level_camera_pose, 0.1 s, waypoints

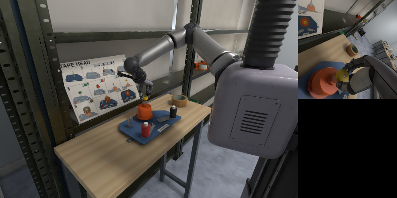R -13 327 744, 0 100 0, 65 0 76, 25, tips 13 20 104, 20 58 106, 5 57 105, -8 36 47. Base. Camera 1370, 1 41 91, 100 -2 0
R497582436500600500565500576025t500500500i500500500m500500500r500500500 B500500500

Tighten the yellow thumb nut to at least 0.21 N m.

R497581436500600500535500594026t500498500i501502500m500502500r500499501 B501500500
